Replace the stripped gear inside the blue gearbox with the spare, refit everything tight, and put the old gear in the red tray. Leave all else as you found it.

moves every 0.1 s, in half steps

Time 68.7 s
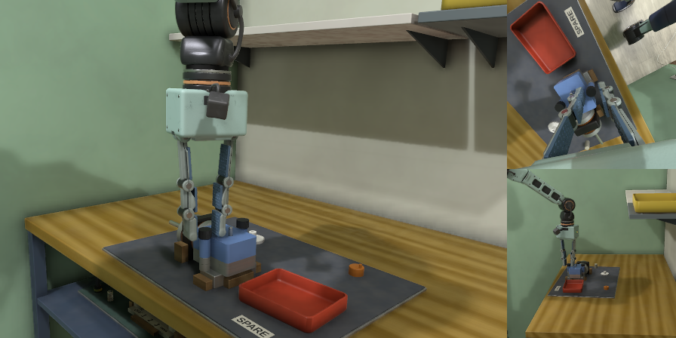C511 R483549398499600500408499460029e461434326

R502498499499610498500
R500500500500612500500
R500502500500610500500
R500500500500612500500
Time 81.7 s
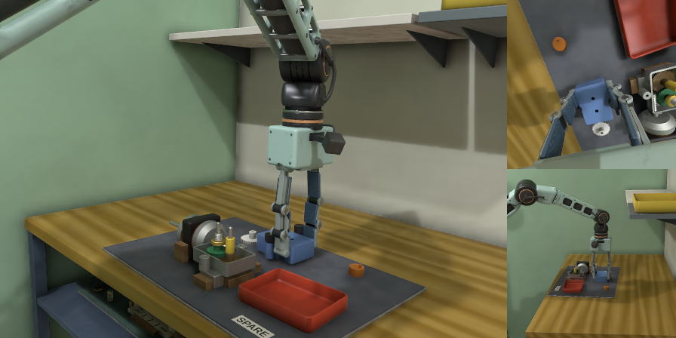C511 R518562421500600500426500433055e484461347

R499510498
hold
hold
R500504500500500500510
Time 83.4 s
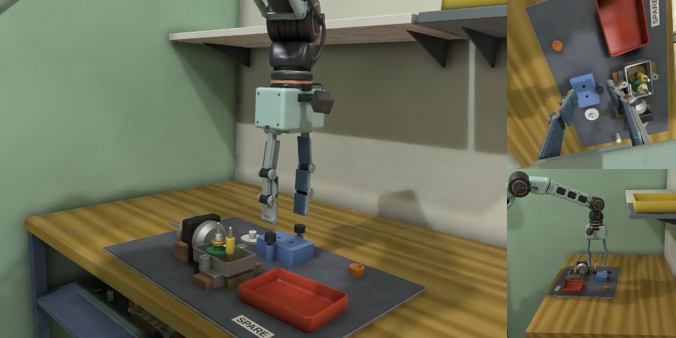C511 R513548418500600500426500433059e478451340

R414478463
R417488461
R427496466
R439502473
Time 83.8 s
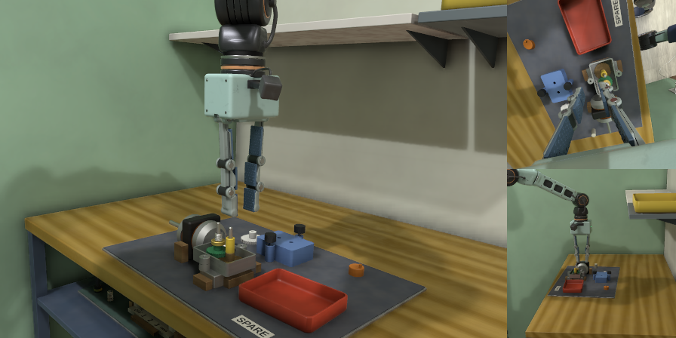C511 R495543410501600501426501433030e469440332

R460508485
R475510490
R490506495
hold
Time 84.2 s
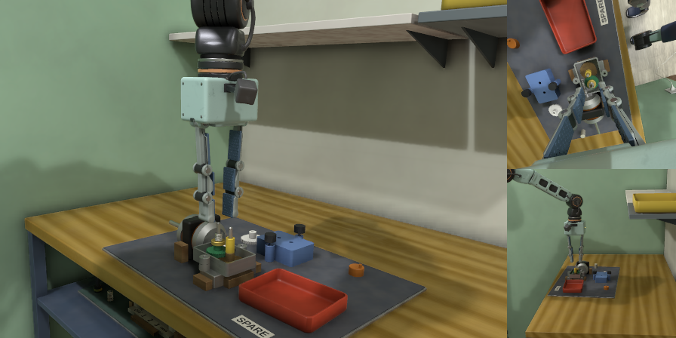C511 R487545407500600500426500433030e466438330

hold
R500516500
R500530500
R500538500
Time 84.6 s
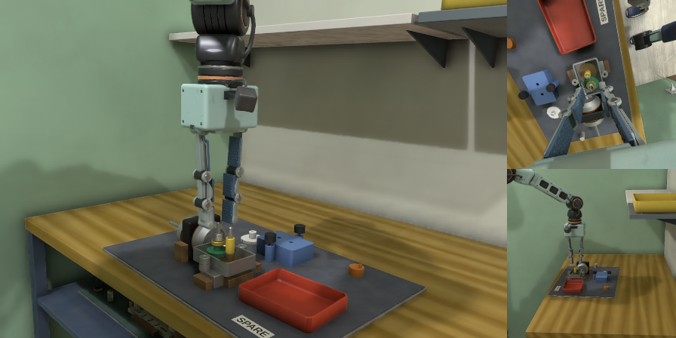C511 R487547407500600500426500433030e467439331

R500534503
R498526501
R500516500
R502508499
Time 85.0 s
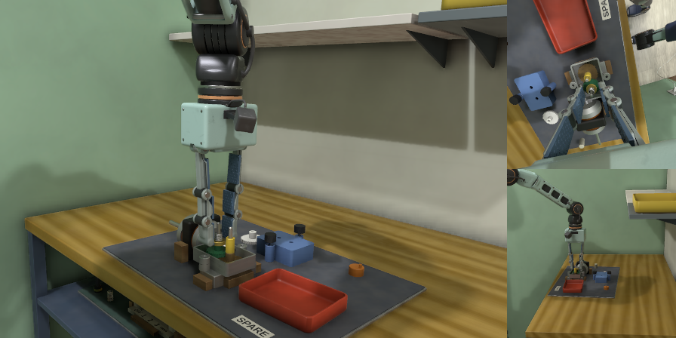C511 R487554407500600500426500433030e468441333

R502504499
R500502500
hold
R500500500500500500486
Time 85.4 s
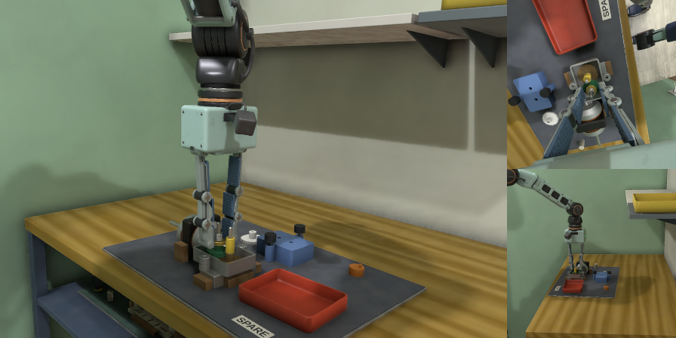C511 R487555407500600500426500433030e468441333

hold
hold
hold
hold
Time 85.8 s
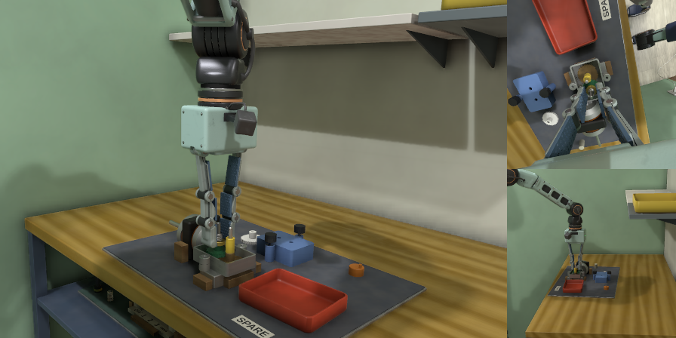C511 R487555407500600500426500433020e468441333

R500500500500500500495
hold
hold
R500486500
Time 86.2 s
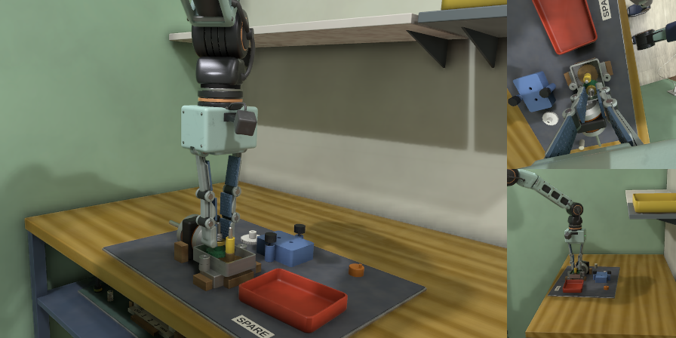C511 R487554407500600500426500433020e468441333

R500470500
R500454500
R500448503
R499454508
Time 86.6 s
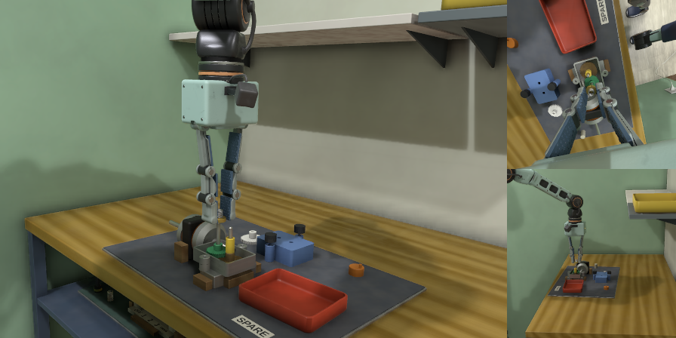C511 R488544407500600500426500433020e466438331

R499466520
R497478540
R499484557
R500492569
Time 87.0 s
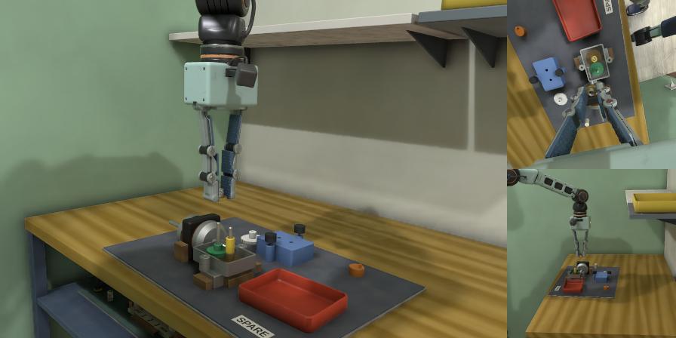C511 R487539417500600499426500433020e467441335

R499498575
R498504579
R498508579
R498518576
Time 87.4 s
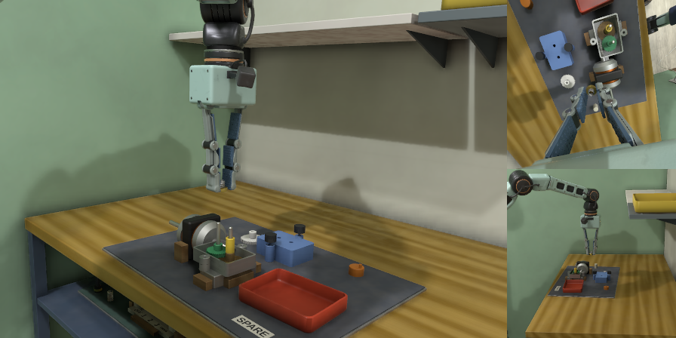C511 R487540434500600499426499433020e469452348

R498526571
R499534562
R498542549
R498548531
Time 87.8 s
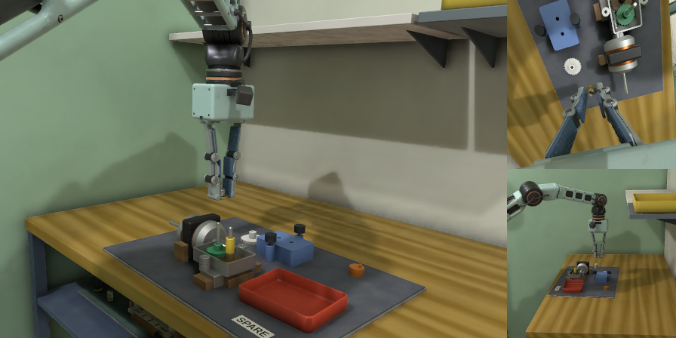C511 R486547445500600499426499433020e469464360

R500554516
R501558507
R501558502
R499550498
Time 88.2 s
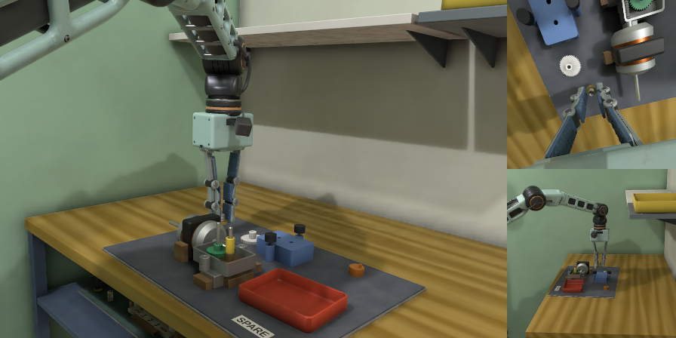C511 R486561447500600500426500433020e470470364

R499538498
R500524500
R500516500
hold
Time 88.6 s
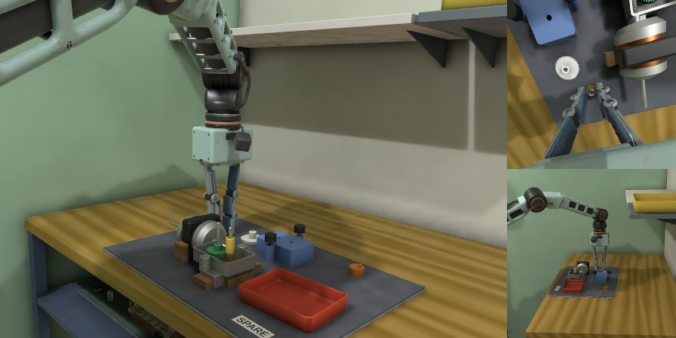C511 R486566447500600500426500433020e471472364

hold
R500502500500500500510
R500502500500500500509
hold
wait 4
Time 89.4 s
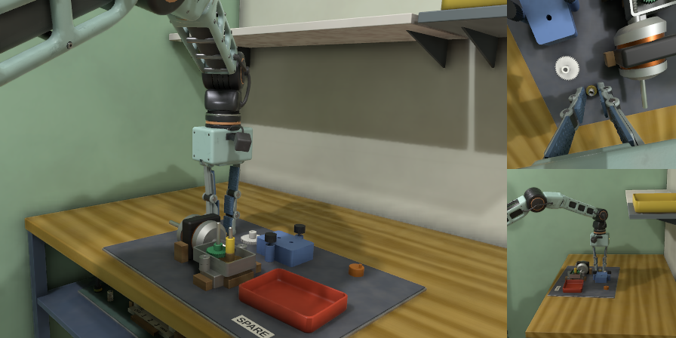C511 R486566447500600500426500433026e471472364

hold
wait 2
R500488500
R500470500
R498444501
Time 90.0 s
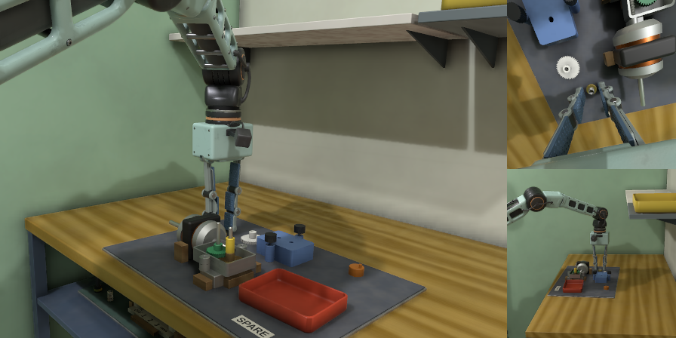C511 R486563447500600500426500433029e470470364

R500424497
R502416487
R505420469500500500495
R508438445
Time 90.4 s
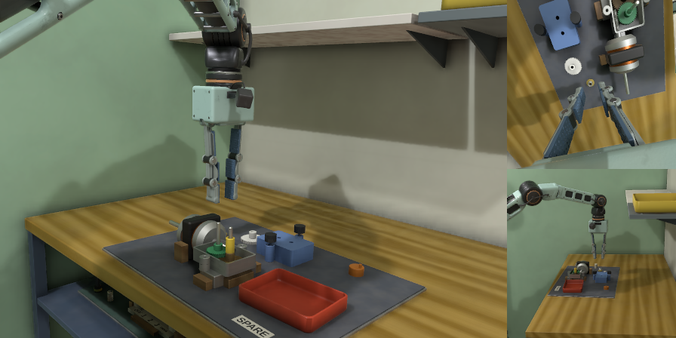C511 R487546444500600500426500433028e469462359

R509456423
R512476407
R512492399
R514506395
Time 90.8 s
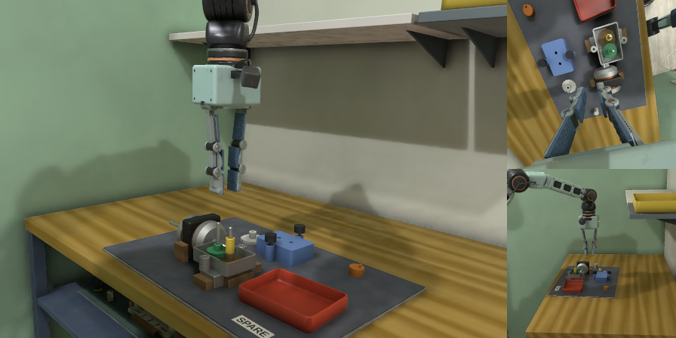C511 R489540428500600501426501433024e469447342

R512514399
R510518414
R509520428
R506516449
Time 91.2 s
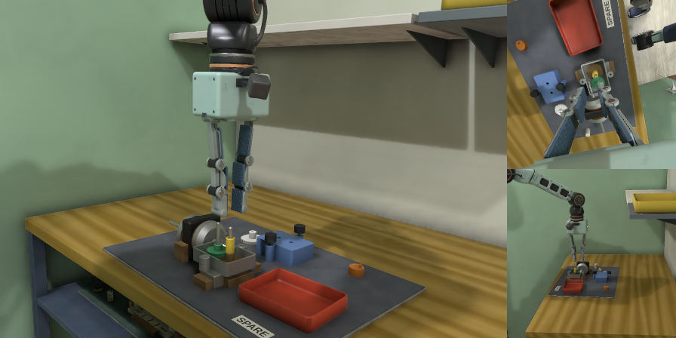C511 R492544406500600501426501433024e467438329

R503512470
R502506487
hold
hold
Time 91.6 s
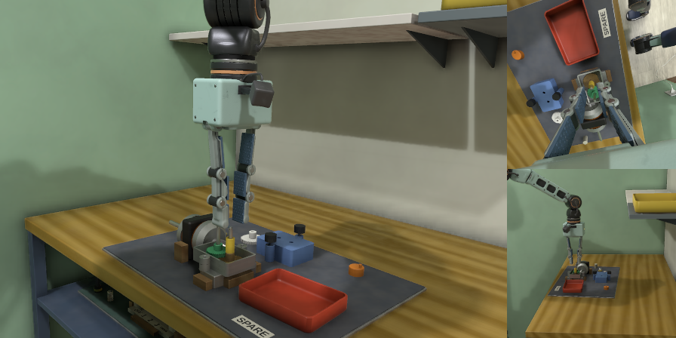C511 R492545402500600500426500433024e466437327

hold
R498514501
R498528501
R500534500
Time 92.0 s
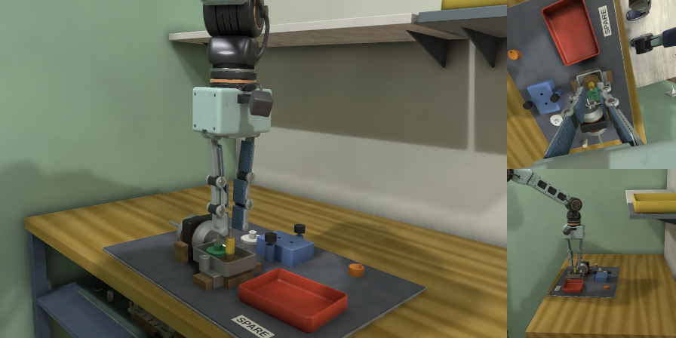C511 R492549402500600500426500433024e467438328

R500532497
R499524498
R500514500
R501508502
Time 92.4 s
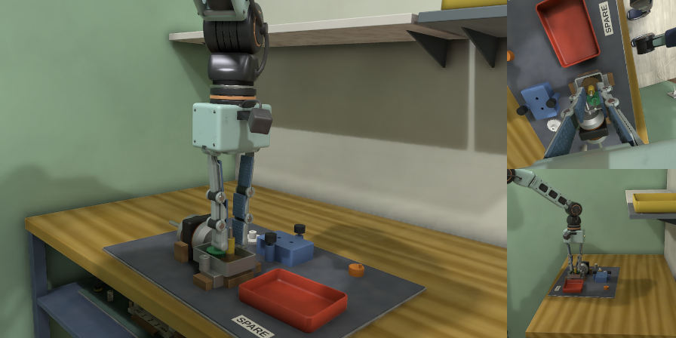C511 R492553402500600500426500433024e468439330

hold
hold
R497500500500498500484
hold
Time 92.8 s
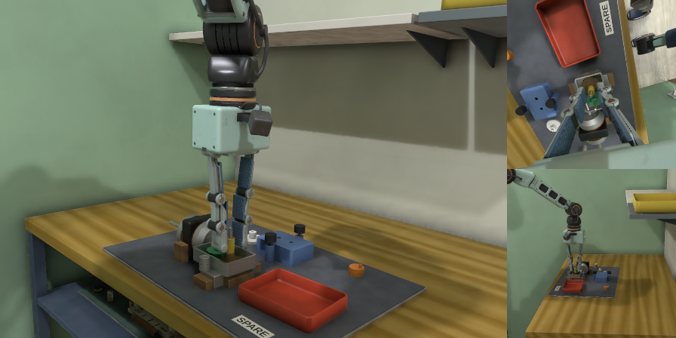C511 R492554402500600500426500433021e469439330

R500500500
hold
hold
hold
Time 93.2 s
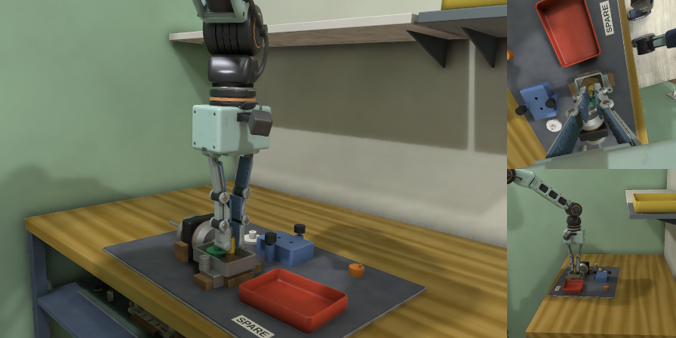C511 R492554402500600500426500432011e469439330

hold
hold
R500484500
R500466500
R500444500
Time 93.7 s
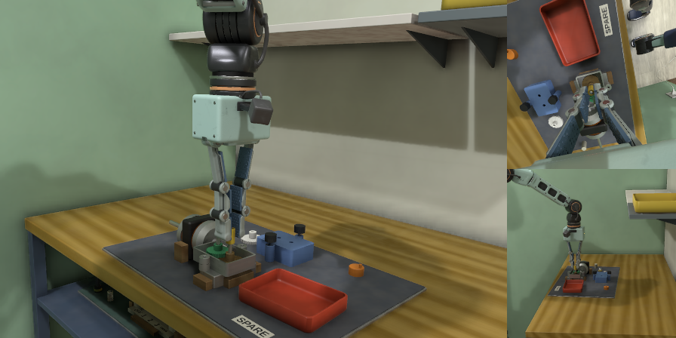C511 R492550402500600500426500432011e467438329

R504436502
R526456509
R551486519
R575522527
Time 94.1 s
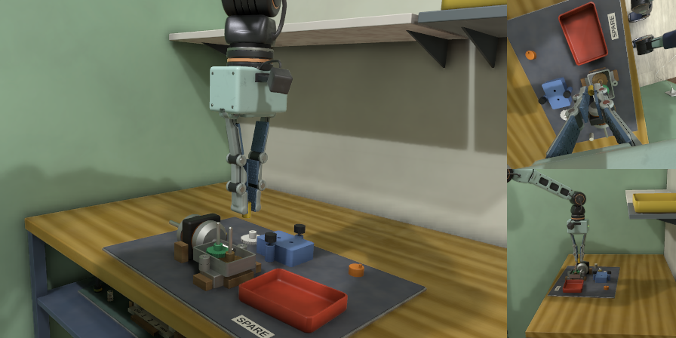C511 R499542405500600500426500432011e468438328

R586542534
R590554536
R590558536
R590560533
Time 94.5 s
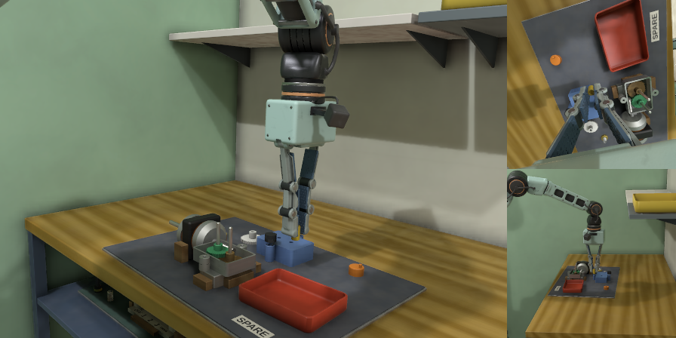C511 R519553412499600499426499432011e481452338

R583558531
R565548525
R546538519
R526524512
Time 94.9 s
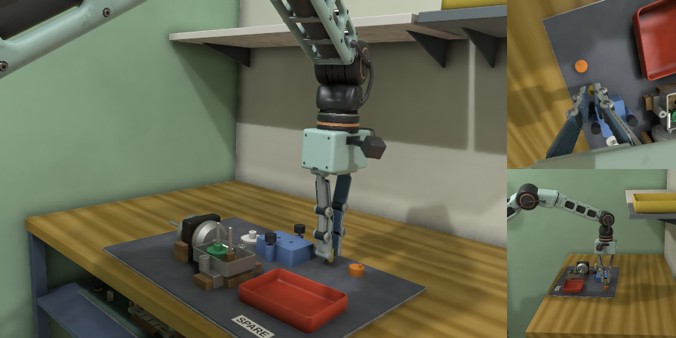C511 R532563417499600500426499433011e489465345

R511516506
R501508502
hold
hold
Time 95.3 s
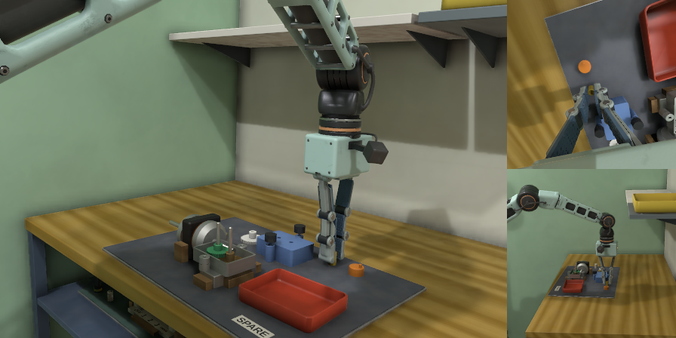C511 R532564418500600500426500432011e490467346

R500502500498502501510
R500502500498502501508
R500502500500500500500
hold
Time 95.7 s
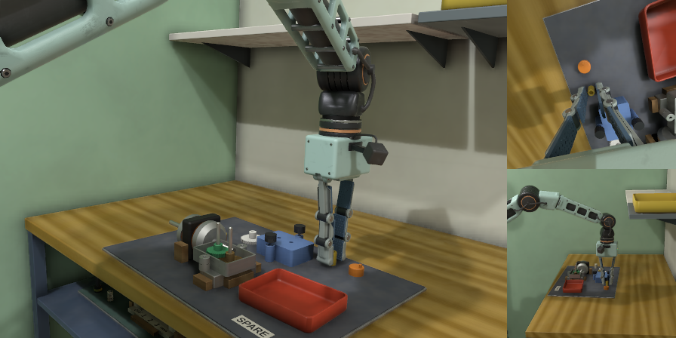C511 R532564418500600500426500433020e490467346

hold
hold
R500484500
R497468500
R493452498
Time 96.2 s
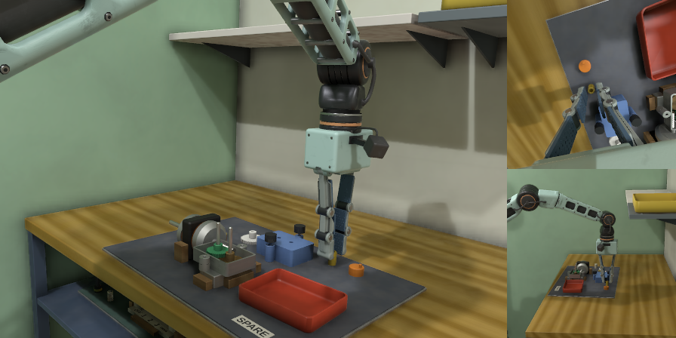C511 R532561418500600500426500433020e489466345

R483444496
R454440490e478452474
R425446484
R406456478
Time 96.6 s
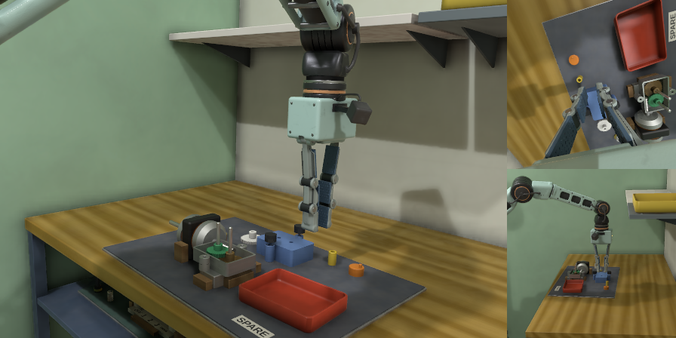C511 R523549415500600500426500433020e484456340

R397466476
R393476475
R394482476
R405492480
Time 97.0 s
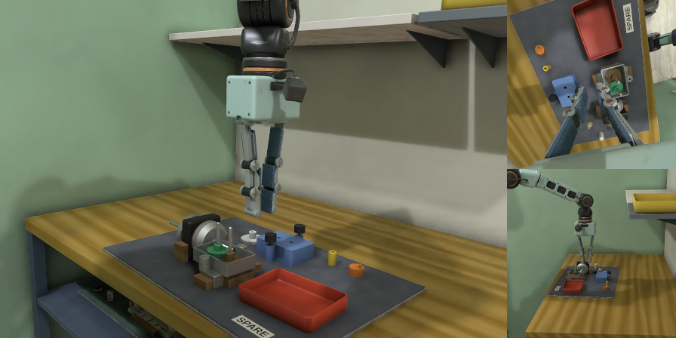C511 R500543410501600500426501433020e472442333

R422502484
R447510488
R469512492
R489508496
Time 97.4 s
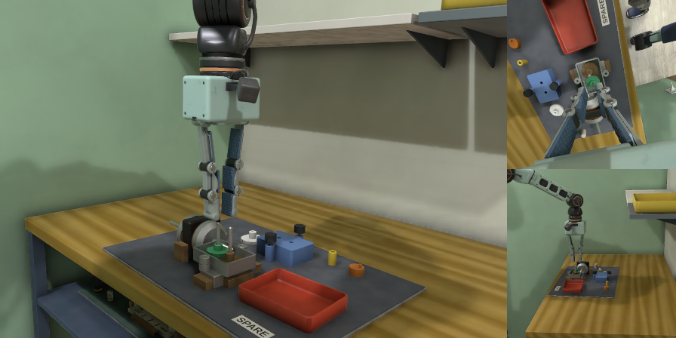C511 R488545407501600500426500433020e466438330

hold
hold
hold
R501516502
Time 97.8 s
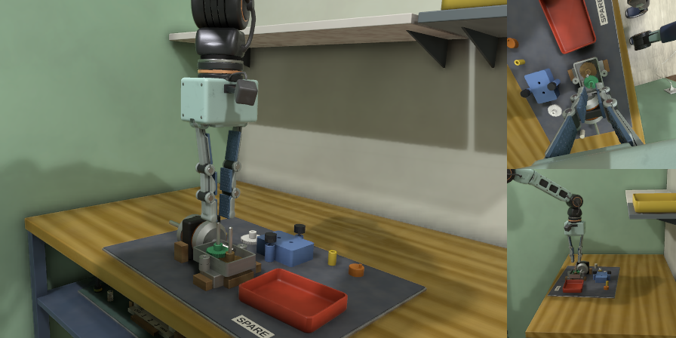C511 R487545407500600500426500433020e466438330

R501534502
R500544500
R500544500
R500534500
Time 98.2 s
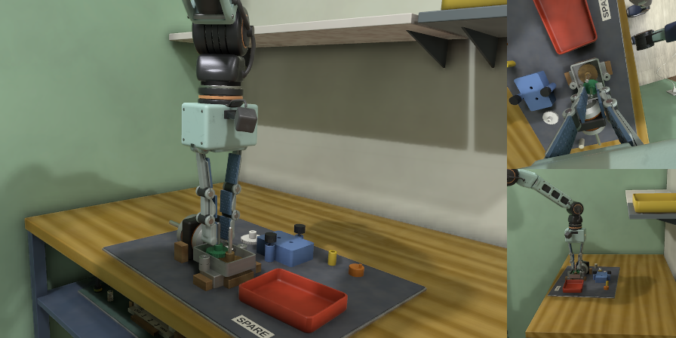C511 R487555407500600500426500433020e468441333

R500520500
R500510500
R500504500
hold
